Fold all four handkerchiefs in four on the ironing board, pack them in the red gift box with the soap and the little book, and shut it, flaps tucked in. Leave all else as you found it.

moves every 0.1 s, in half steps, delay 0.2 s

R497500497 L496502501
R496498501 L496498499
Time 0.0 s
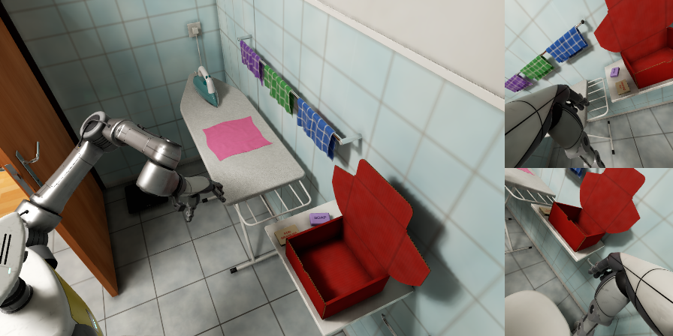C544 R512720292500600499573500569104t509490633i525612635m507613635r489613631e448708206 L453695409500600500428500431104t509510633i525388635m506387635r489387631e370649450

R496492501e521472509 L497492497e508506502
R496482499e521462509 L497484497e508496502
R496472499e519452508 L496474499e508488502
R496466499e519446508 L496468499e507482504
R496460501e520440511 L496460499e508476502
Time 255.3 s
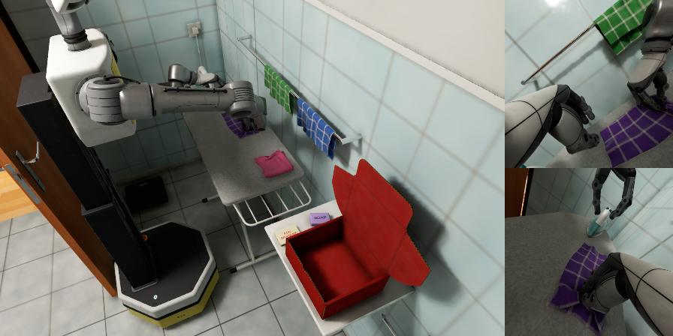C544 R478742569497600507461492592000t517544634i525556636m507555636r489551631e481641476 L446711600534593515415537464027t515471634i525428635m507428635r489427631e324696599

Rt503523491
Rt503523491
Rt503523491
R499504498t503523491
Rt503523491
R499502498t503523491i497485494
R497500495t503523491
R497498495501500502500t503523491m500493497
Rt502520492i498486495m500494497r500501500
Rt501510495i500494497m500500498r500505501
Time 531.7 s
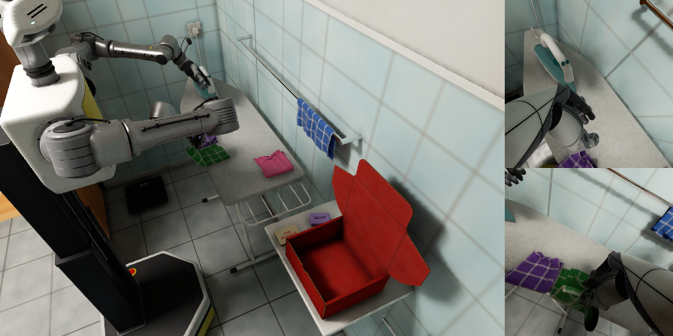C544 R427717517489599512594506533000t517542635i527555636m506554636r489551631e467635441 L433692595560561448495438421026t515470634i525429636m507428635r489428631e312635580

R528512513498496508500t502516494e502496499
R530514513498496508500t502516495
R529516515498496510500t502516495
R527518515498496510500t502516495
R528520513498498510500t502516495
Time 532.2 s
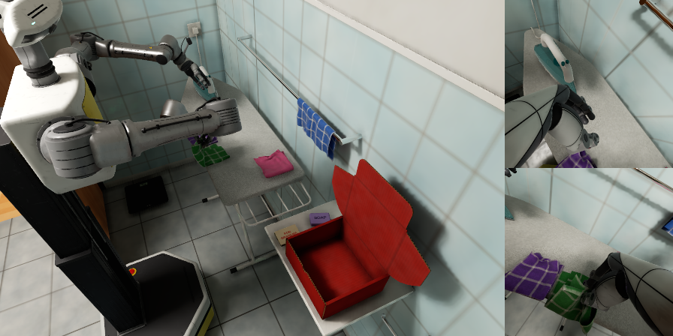C544 R434721522481598509592514537000t517542635i527555636m506554636r489551631e469635439 L433692595560561448495438421026t515470634i525429636m507428635r489428631e312635580

R526522512498498510500t502516495
R524524512498498510500t502516495
R522526511496498509500t502516494e487508513
R522526511496498509500t502516494
R521526509498498510500t502516494
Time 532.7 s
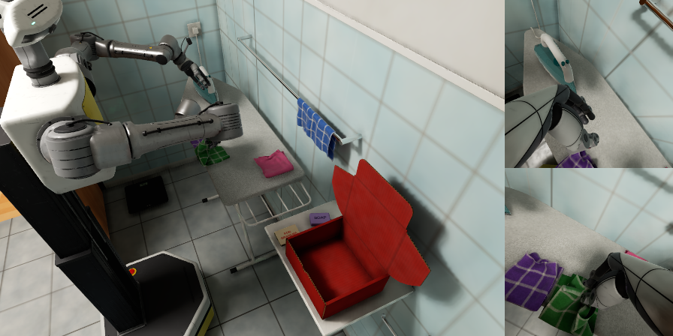C544 R441726526473596506590523538000t517542635i527555636m506554636r489551631e470637437 L433692595560561448495438421026t515470634i525429636m507428635r489428631e312635580

R519530508498500510500t502516495
R517530506498500508500t502516495
R515528506499500506500t502516495
R510522502499500506500t502516495
R504516501t502516495
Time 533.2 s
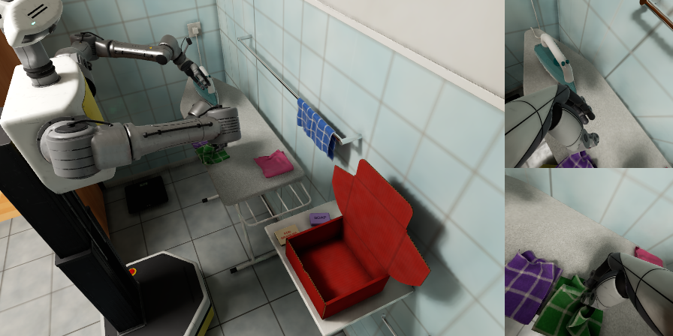C544 R446734529465594502587532538000t517542635i527555636m506554636r489551631e468642438 L433692595560561448495438421026t515470634i525429636m507428635r489428631e312635580

R502508499t502516494
Rt502516494
R499500496t502516494
Rt502516495
Rt502516495
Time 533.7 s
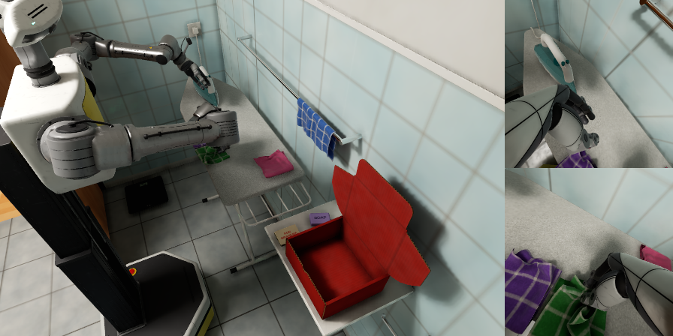C544 R447737530463593502586534538000t517542635i527555636m506554636r489551631e467643438 L433692595560561448495438421026t515470634i525429636m507428635r489428631e312635580

R499500496498500500500t502516495
Rt502516495
Rt502516495
Rt502516495
Rt502516494
R497498495500498500500t502516494
R495494495500494498500t502516494
R492490492500486498500t502516495
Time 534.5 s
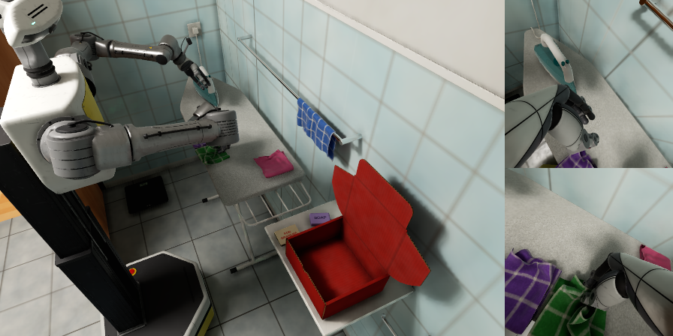C544 R447737530463593501586534538000t517542635i527555636m506554636r489551631e467643438 L433692595560561448495438421026t515470634i525429636m507428635r489428631e312635580

R488486489501478496500t502516495e492488517
R486482489501472494500t502516495e494482517
R484480488501470494500t502516495e494482517
R484480488501468496500t502516495e497482514
R484480488499468496500t502516494
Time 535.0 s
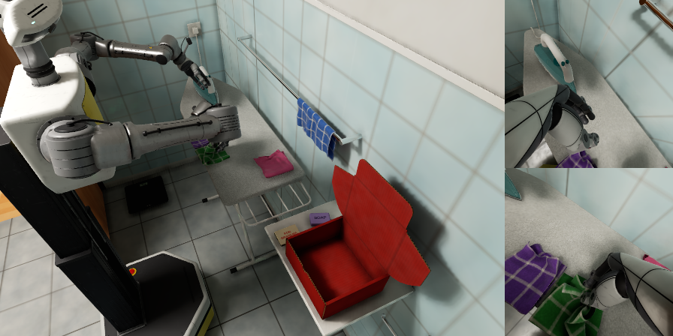C544 R444733528467594494578530555000t517542635i527555636m506554636r489551631e469638438 L433692595560561448495438421026t515470634i525429636m507428635r489428631e312635580

R484480488499470494500t502516494
R484478490501470494500t502516494
R484480488501468494500t502516495
R484480488499468496500t502516495
R484482488499470496500t502516495
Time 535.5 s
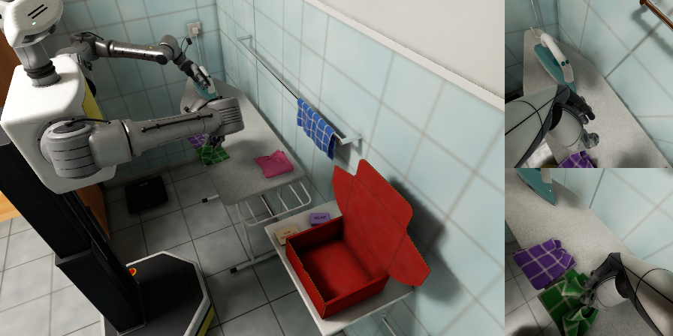C544 R440727526476596486558526577000t517542635i527555636m506554636r489551631e471631437 L433692595560561448495438421026t515470634i525429636m507428635r489428631e312635580

R484480488501472496500t502516495e492474519
R486484489501476496500t502516495
R492490490501482496500t502516495
R494496492t502516494
Rt502516494
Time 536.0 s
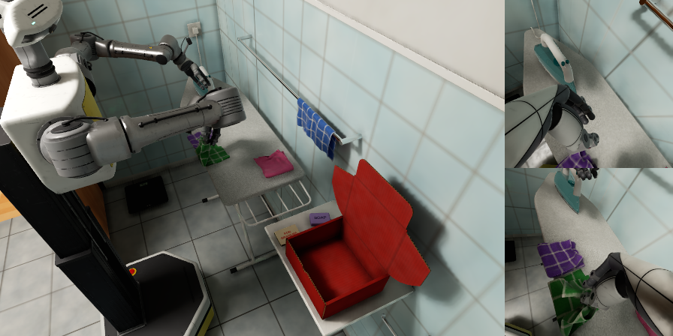C544 R438723524483597482542524588000t517542635i527555636m506554636r489551631e472625438 L433693595560561448495438421026t515470634i525429636m507428635r489428631e312635580

Rt502516494
Rt502516495
Rt502516495
R499500496500498500500t502516495
Rt502516495
Rt502516495
Rt502516494
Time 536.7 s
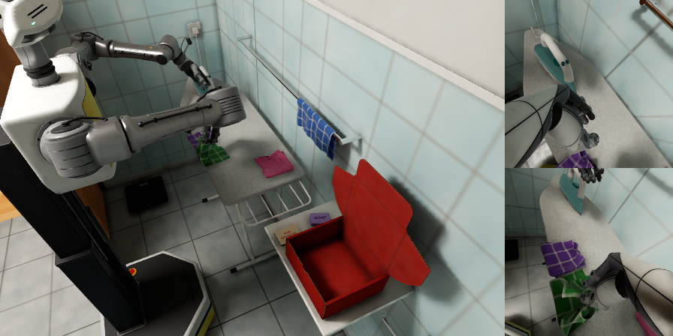C544 R438723524483597482541524588000t517542635i527555636m506554636r489551631e472625438 L433692595560561448495438421026t515470634i525429636m507428635r489428631e312635580

Rt502516494
Rt502516494
R499502496t502516495
R503506497500494498500t502516495
R506510499500488498500t502516495
R512514501501480496500t502516495
R518518504501472496500t502516495
R519520505503470495500t502516495
R518520504503470495500t502516494
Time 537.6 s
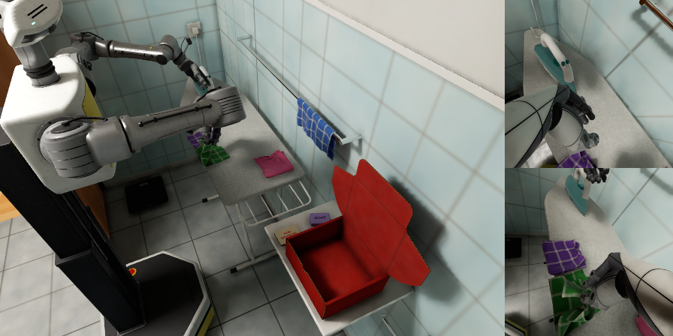C544 R440725525487597480531523592000t517542635i527555636m506554636r489551631e472625438 L433692595560561448495438421026t515470634i525429636m507428635r489428631e312635580

R516522502503474495500t502516494
R514524501503476497500t502516494
R512526503503478497500t502516495
R512526503505480495500t502516495e474510533
R506522499505486497500t502516495e477510529
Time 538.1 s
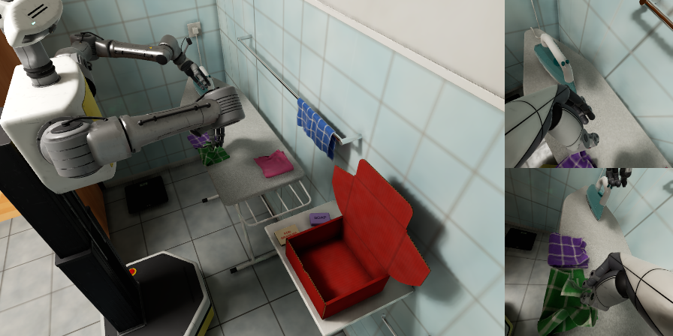C544 R446731527496598480508520598000t517542635i527555636m506554636r489551631e470627440 L433692595560561448495438421026t515470634i525429636m507428635r489428631e312635580

R505514497502490499500t502516495e480510524
Rt502516495e480506526
R497502493t502516494
R496502493t502516494
Rt502516494
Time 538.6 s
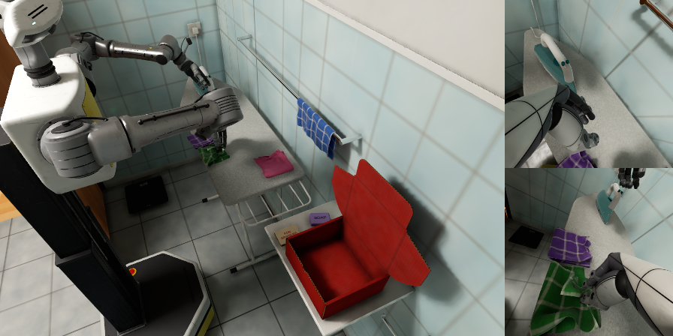C544 R448735529500598482498518598000t517543635i527555636m506554636r489551631e469628441 L433692595560561448495438421026t515470634i525429636m507428635r489428631e312635580

Rt502516495
Rt502516495
Rt502516495
R494500492t502516495
R492496490500502498500t502516495
R488494489500506498500t502516494
R484492488500510500500t502516494
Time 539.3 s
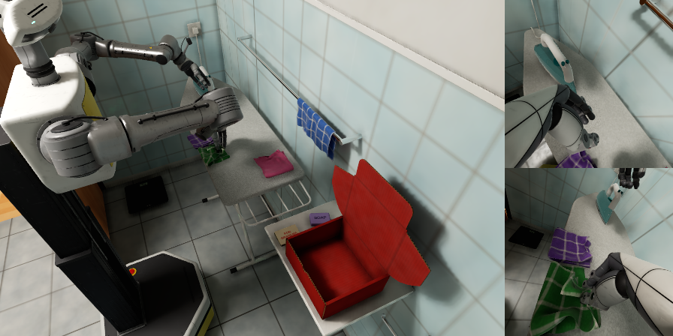C544 R447735529500598482499518598000t517543635i527555636m506554636r489551631e469628440 L433692595560561448495438421026t515470634i525429636m507428635r489428631e312635580

R481490485498514500500t502516494
R481490485498516500500t502516495
R482492488500518500500t502516495
R486498491500522500500t502516495
R494504492502522500500t502516495
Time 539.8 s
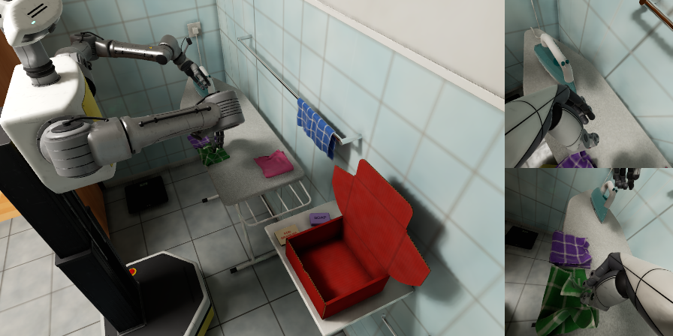C544 R444732527498598482510518598000t517542635i527555636m506554636r489551631e471630438 L433692595560561448495438421026t515470634i525429636m507428635r489428631e312635580

R499510496501522502500t502516495
R505516497501522504500t502516494
R506514499501518504500t502516495
R504510499501514502500t501511496i497495498m500499498r500503500
R502504499504508501500t501506498i498498499m500500499r500504500
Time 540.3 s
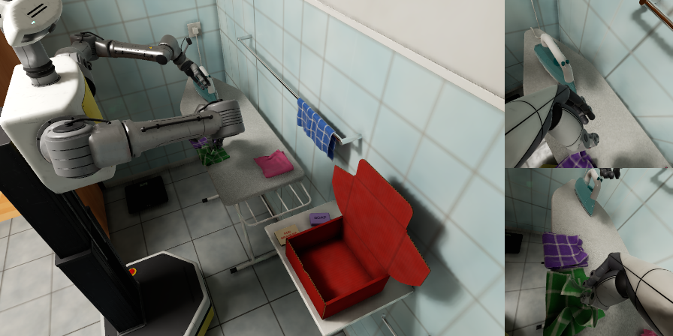C544 R443734527492598484531517594000t517542635i527555636m506554636r489551631e471636436 L433692595560561448495438421026t515470634i525429636m507428635r489428631e312635580

R500502498504506501500t500499499i499504499m500505499r500508500
R501502496502506500500t500501499i499500499m500502499r500503500
R501500496502506500500t500498499i499504499m500505499r500505500
R501500496502506500500i499503500m500503500r500502500
R501500496504506501500t499495500i500506500m500505501r500506500
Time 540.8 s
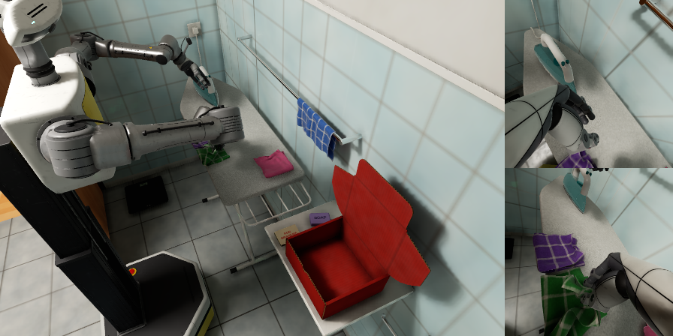C544 R444735528490599487537516592000t517543634i525558635m506558635r489558631e471639435 L433692595560561448495438421026t515470634i525429636m507428635r489428631e312635580

R501502496504506501500t499497500i500503500r500503500
R503502497502508500500t499495500i500505500m500505500r500505500
R507502497502510500500t500498500i500502500m500502500r500502500e488506518
R514500501506512499500t499495500i500504500m500504500r500505500
R522500503506516499500t500497500i500502500m500502500r500503500
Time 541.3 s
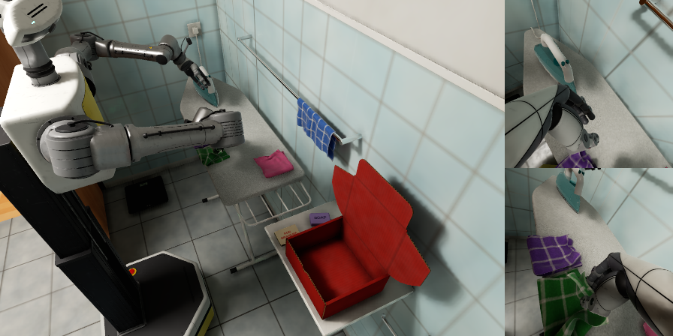C544 R445735528488599490542514590011t516537634i524565635m506565635r489565631e471641433 L433692595560561448495438421026t515470634i525429636m507428635r489428631e312635580

R530500505506518499500t499495500i500505500m500505500r500505500
R533500508508518500500t500498500i500502500m500502500r500502500
R534498506509518498500t499496500i500504500m500505500r500504500
R528496502509518498500t500498500i500502500m500502500r500502500
R523490499513516499500t499496500i500504500m500504500r500504500
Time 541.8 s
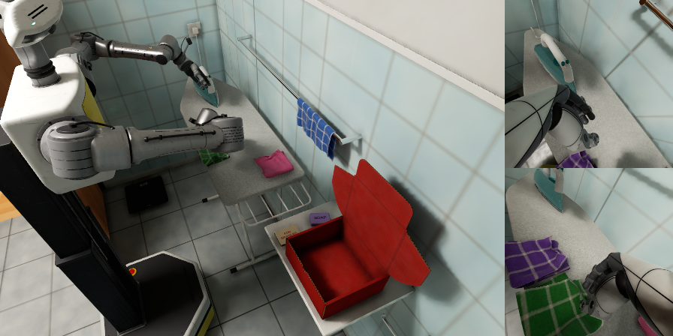C544 R452735531487599498555509583021t516532634i525569635m506569635r489570631e471645430 L433692595560561448495438421026t515470634i525429636m507428635r489428631e312635580

R522482493516514500500t500498500i500502500m500502500r500502500e499518487
R524470487518514500500e505512479
R520460484518512500500e507510477
R516458483516512500500e507506479
R514460483515510499500m500499500e506504485
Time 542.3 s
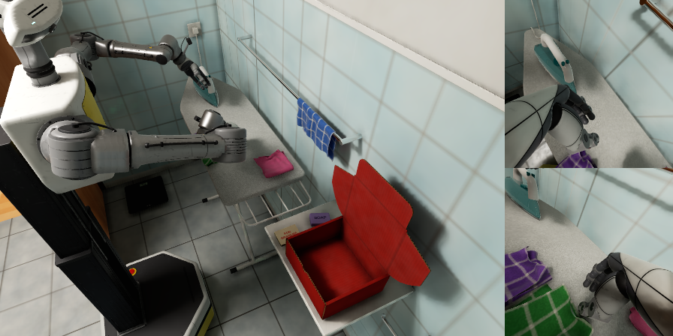C544 R459729531488598513566498575028t515529634i525573635m506573635r489574631e475649422 L433692595560561448495438421026t515470634i525429636m507428635r489428631e312635580

R509466486513508499500e504500491
R505472487510506500500e500502498
R505482489
R502490492502502500500
hold
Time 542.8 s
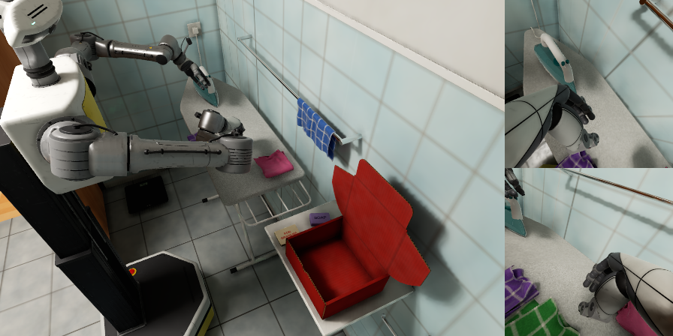C544 R463719529490596525572490569028t515529634i525573635m506572635r489574631e478649414 L433692595560561448495438421026t515470634i525429636m507428635r489428631e312635580

hold
hold
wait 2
R500498490502502500500 L499498494502500499500
R506496485504504501500 L505500489503500497500
R512494474508508502500 L512500482503500495500
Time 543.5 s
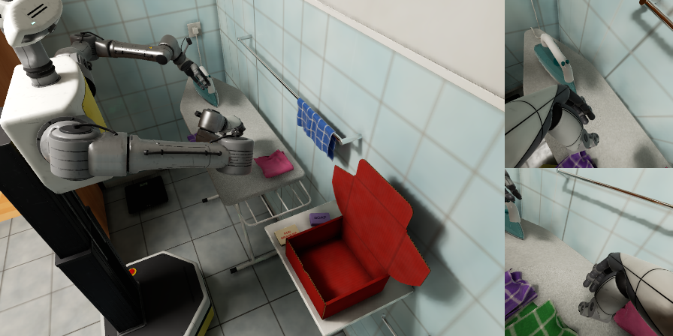C544 R463719528490596526573489568028t515529634i525573635m506572635r489574631e478649414 L433692595560561449495439421026t515470634i525429636m507428635r489428631e312635580

R518490465512512503500 L520500476504500493500
R525486453516516504500 L528498468504498491500
R532484444518518504500r500499500e502526449 L536500461505498489500
R537484437521522505500t500503500m500499500e500528440 L541500454505500487500
R540482433523524505500t500507498i500497499m500498499e495532435 L545502447506500485500
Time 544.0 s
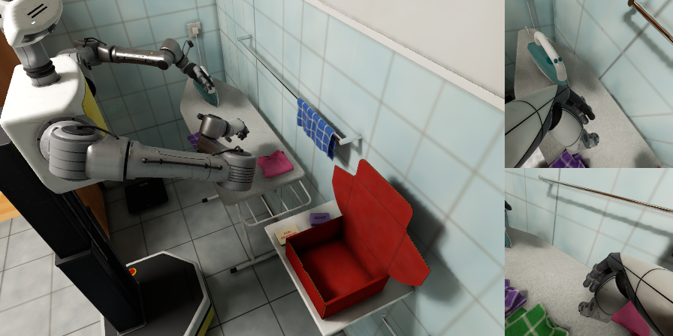C544 R469715519491592537581484557028t515529634i525573635m506572635r489574631e480654400 L440692589565559451491442419026t515470634i525429636m507428635r489428631e314643579

R543482432525526506500t500499500i500501500m501500500e489536434 L550500446506500483500
R544482434525526506500t500498501i500500501m500501501e486536437 L550502442506500483500
R544484434523526505500t499499500i500501500m500500501e483534443 L550502442506500485500
R544484436523526505500t500506499i500497499m500498499e479532448 L551504440508500485500
R545484439525528506500t500499500i500499500m500500499e476532451 L553502439508500483500
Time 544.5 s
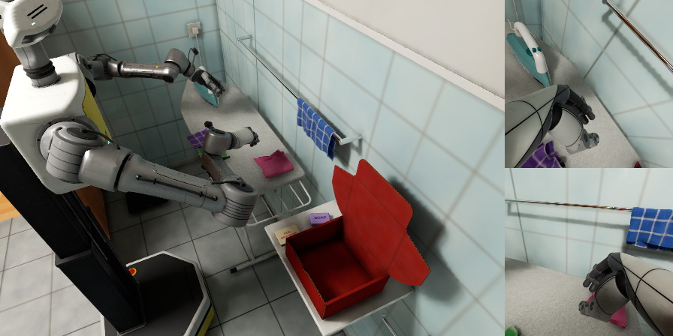C544 R481709504498582557592479533026t515530634i525573635m507572636r489573631e477662378 L453693576572552454484448416026t515470634i525429636m507428635r489428631e323661575

R545486441525526506500i500501501m500501500e475530457 L554502437506500483500
R545486441526526504500i500501501e476528462 L554502435506500485500
R546486443526526504500e475528467 L554502435506500485500
R546488445525526506500e475528474 L557502433506498485500
R545488447525526506500 L557504433506498485500
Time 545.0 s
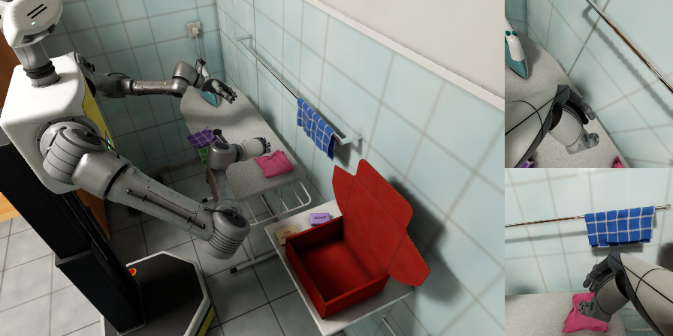C544 R494704489509567573598480506026t515529634i525572636m507572635r489573631e471669361 L469693560578544457477456413026t515470634i525429636m507428635r489428631e336679565

R545488447523526505500e461544483 L557504431506500485500e563552451
R545488449521524505500e449560490 L558504429506500485500e563544451
R544490451521524505500e447562498 L558502425506500485500e566542446
R546490453524526504500e449558507 L559504423507500487500e565540441
R550490454524526504500e446560518 L561504422507500487500e566534437
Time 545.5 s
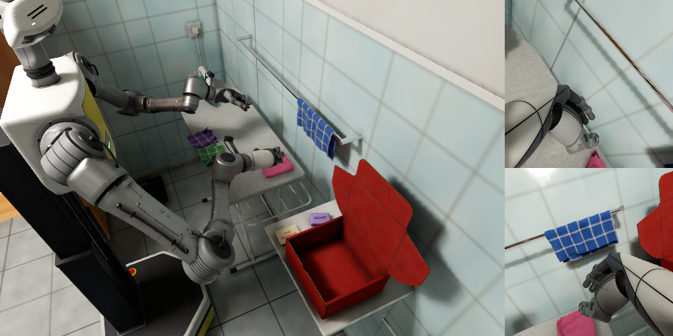C544 R507700477523553582597487481027t515529634i525572636m507572635r489573631e459680351 L485693543584536459472464411026t515470634i525429636m507428635r489428631e352693551

R549490456524524504500e442564530 L564506420505500487500e564530435
R549490458521524505500e441564540 L564504418506500485500e565526433
R549492458521524505500e452554546 L562504418506500485500e564522429
R550492460524526504500e456548556 L565504415505500487500e564518427
R549492464524526504500e457548568 L565506415505500487500e564512427
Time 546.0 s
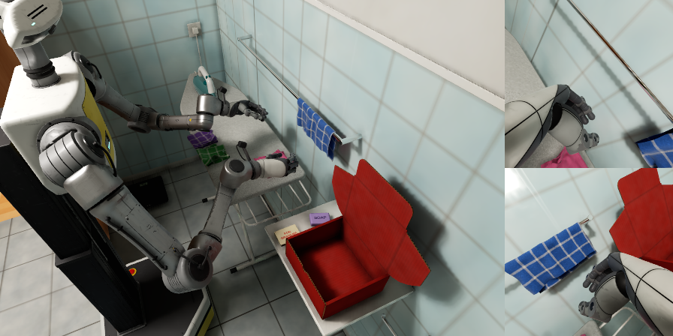C544 R521697466539538584591498459027t515529634i525572636m507572635r489573631e443694353 L502694523588528461468473409026t515470634i525429636m507428635r489428631e368702533

R547492468521524505500e462542573 L560506418505500487500e560506430
R542494471518520504500e479528565 L555506424505500489500e554500437
R534494477514518501500e487520563 L545504439502500490500e547496449
R527496482512514501500e487518563 L534504450502498492500e538494462
R517498488510510502500e494512552 L522502466501498494500e526494475
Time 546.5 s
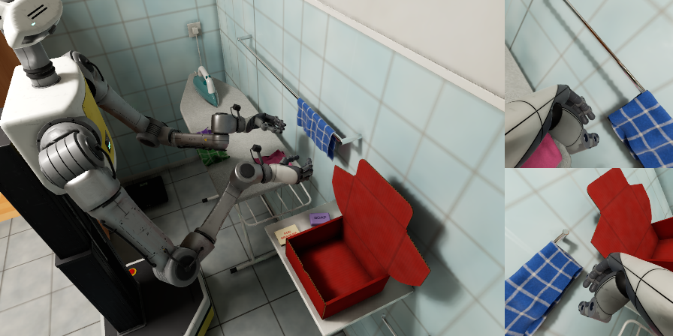C544 R535694457554524580581510442027t515529634i525572636m507572635r489573631e433703364 L520695502590520462465481408026t515470634i525429636m507428635r489428631e382704514

R510498492506506501500 L513500478e520494486
hold
L499500494
hold
hold
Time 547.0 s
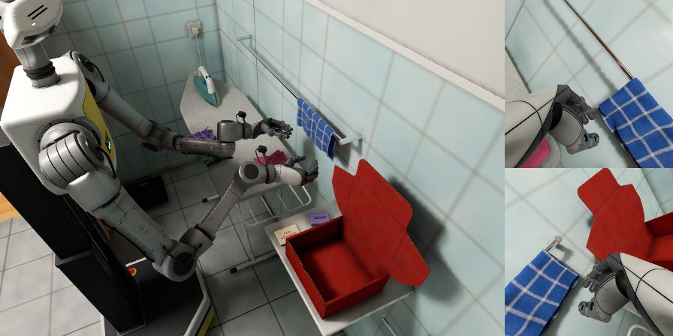C544 R537694456557522579579513440027t515529634i525572636m507572635r489573631e431705368 L522695498591518462466482408026t515470634i525429636m507428635r489428631e385704509

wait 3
L499500498
hold
hold
R503500497 L502500499
R504500499 L504500499
R510502500 L508500502
R516502502 L512500503
R522502503 L515500506
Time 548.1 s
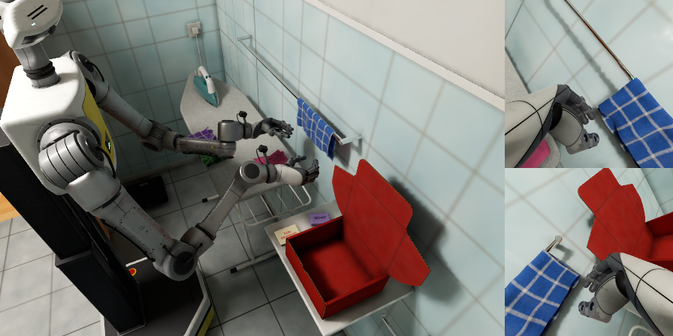C544 R539694457557522579579513440027t515529634i525572636m507572635r489573631e432705369 L524695499591518463466482408026t515470634i525429636m507428635r489428631e386703509

R523502505 L519500506
R525500506500502500500 L519500506502502500500
R524500504 L517498506
R522500503e529486527 L515498508
R518500502e529484523 L516498504
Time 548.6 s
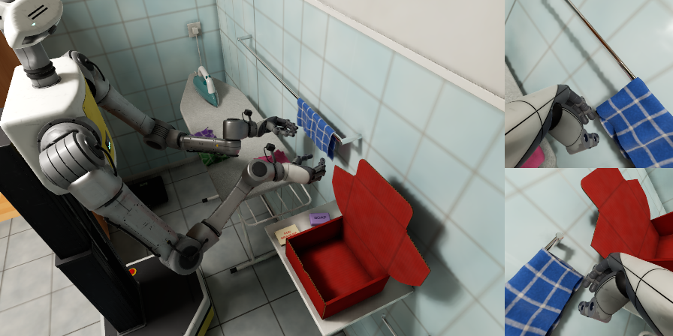C544 R545694459557522579578513439027t515529634i525572636m507572635r489573631e436703373 L529695502590519462465482408026t515470634i525429636m507428635r489428631e390701510

R516500502 L514500503
R514500501 L510500502
R510500500 L506498501
R506500499 L504498501
R505500497 L504496499
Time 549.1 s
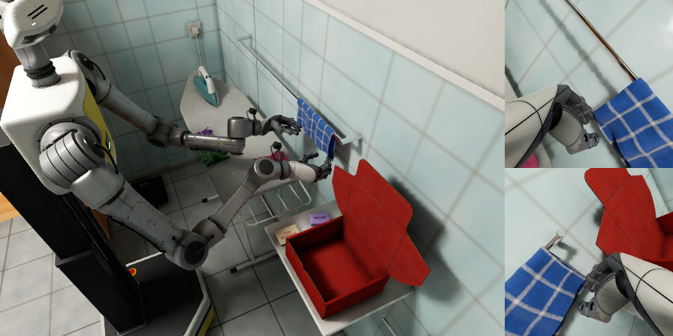C544 R550694461557522579578513439027t515529634i525572636m507572635r489573631e440701375 L532695503590519462465482408026t515470634i525429636m507428635r489428631e393699510

R503498497
R501492496 L500492498e513490513
R499486498 L499488498e513488515
R499484498 L499484498
R499482498 L497482495
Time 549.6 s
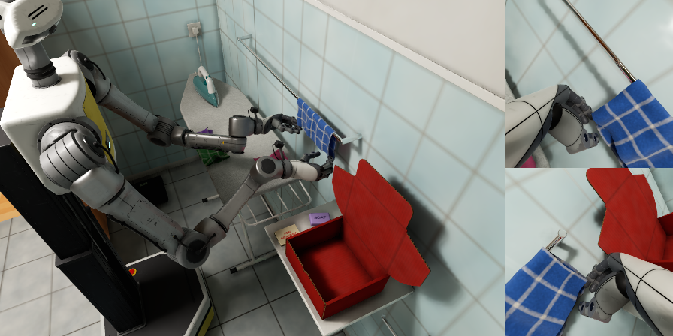C544 R551692461557522579578513439027t515529634i525572636m507572635r489573631e441701376 L533693504591519462465482408026t515470634i525429636m507428635r489428631e394698512

R499482496 L497482495
R499484496 L499482496
R499484496 L499482496
R499484498 L499484496
R499486498 L499486498
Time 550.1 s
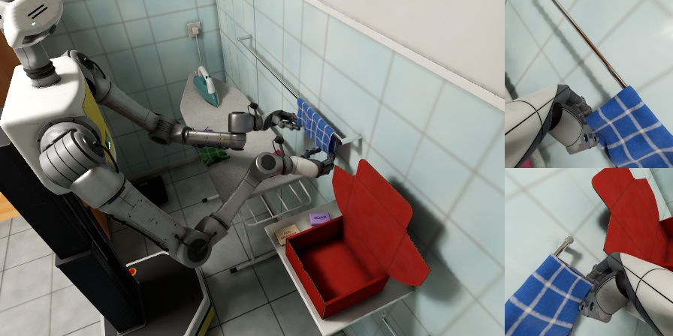C544 R551688461558522579578513439027t515529634i525572636m507572635r489573631e442700375 L533688504590519462465482408026t515470634i525429636m507428635r489428631e395697512

R499488498 L499488498
R499492496 L499490496500500498500
R497494495 L499494496
hold
hold
